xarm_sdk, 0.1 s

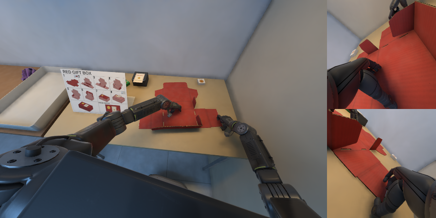R 581 -243 786, 18 10 -98, 86 46 20, 28, tips 13 11 90, 13 68 91, 5 37 63, -8 34 55, -18 33 50. L 577 70 794, 1 1 -100, -73 69 0, 81, tips 13 11 103, 18 -89 104, 3 -90 105, -11 -90 102, -24 -88 86. Base. Head 16 54. Camera 117 20 1474, 56 16 -81, 28 -96 0
right.set_servo_cartesian([581.2, -243.4, 786.3, 168.4, -0.1, 118.3])
right.set_gripper_position(300)
right.move_thumb(13.1, 11.2, 90.4)
right.move_index(13.3, 67.8, 90.9)
right.move_middle(5.2, 36.8, 62.6)
right.move_ring(-8.3, 33.8, 55.2)
right.move_little(-18.2, 32.5, 50.0)
left.set_servo_cartesian([577.0, 69.5, 794.0, -179.9, 0.6, -133.3])
left.set_gripper_position(850)
left.move_thumb(12.9, 10.5, 103.2)
left.move_index(17.7, -89.1, 104.2)
left.move_middle(3.3, -89.6, 104.8)
left.move_ring(-10.6, -90.0, 102.2)
left.move_little(-23.7, -87.9, 85.7)
base.move(0.0, 0.0, 0.0)
head.move(16.2, 54.2)

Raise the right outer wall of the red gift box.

right.set_servo_cartesian([586.0, -240.0, 776.4, 169.1, 0.2, 117.9])
right.set_gripper_position(298)
right.move_thumb(12.9, 11.5, 90.0)
right.move_middle(5.2, 37.0, 62.8)
right.move_ring(-8.1, 33.8, 56.0)
right.move_little(-17.6, 32.5, 50.8)
left.set_servo_cartesian([571.4, 72.2, 776.4, -184.1, -0.1, -133.6])
left.set_gripper_position(768)
left.move_thumb(13.1, 10.0, 103.3)
left.move_index(17.5, -88.8, 104.7)
left.move_middle(4.4, -80.6, 109.0)
left.move_ring(-10.5, -90.1, 102.1)
